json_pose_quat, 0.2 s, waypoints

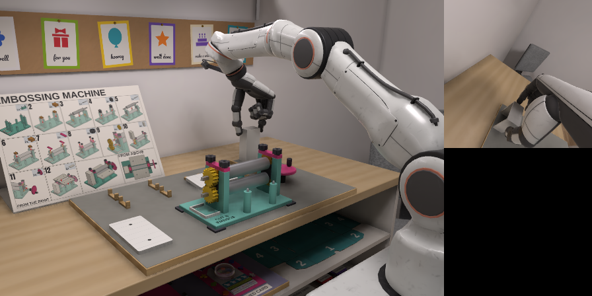R 782 -254 126, 0 0 -100, -6 -100 0, 43, tips 22 22 177, 22 111 178, 9 62 105, -14 57 94, -30 55 84. Base. Camera -160 634 415, 75 -61 -27, -63 -78 2
{"arm": {"position": [0.782, -0.254, 0.126], "rotation": [0.000, 1.000, -0.028, 0.000], "gripper": 0.043, "thumb": [0.022, 0.022, 0.177], "index": [0.022, 0.111, 0.178], "middle": [0.009, 0.062, 0.105], "ring": [-0.014, 0.057, 0.094], "little": [-0.030, 0.055, 0.084]}, "base": [0.000, 0.000, 0.000]}

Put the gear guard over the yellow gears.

{"arm": {"position": [0.783, -0.254, 0.125], "rotation": [0.000, 1.000, -0.028, 0.002], "thumb": [0.022, 0.024, 0.177], "index": [0.022, 0.110, 0.178], "ring": [-0.014, 0.057, 0.093]}}
